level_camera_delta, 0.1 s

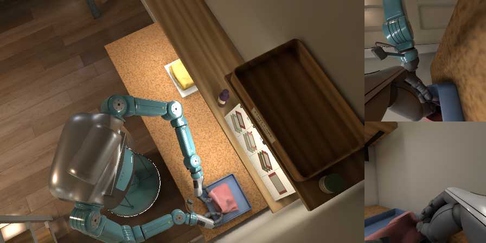R 184 1656 16, 75 56 36, 62 -38 -69, 0, tips 16 42 122, 20 56 125, 4 57 124. L 133 1655 109, 70 60 -38, 33 20 92, 6, tips 15 -36 124, 21 -58 125, 4 -58 125. Base. Camera 1698, -1 95 30, 100 1 0

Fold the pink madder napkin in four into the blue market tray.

R500500500t500508497i500492497m500498499 L499498501500500500508t500506500i500494500m500494500 B500500500
